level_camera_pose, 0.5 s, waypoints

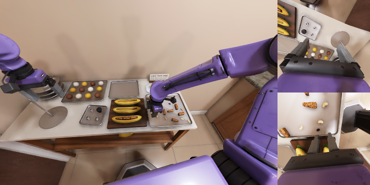R 89 513 291, -1 100 0, 18 0 -98, 28. L -407 325 270, 0 100 0, -98 0 -22, 94. Base. Camera 591, 0 74 67, 100 0 0
R522628323499600500518500402028 L398581317500600500402500478094 B500500500

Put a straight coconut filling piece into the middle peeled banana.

R565630328500600500519500402028
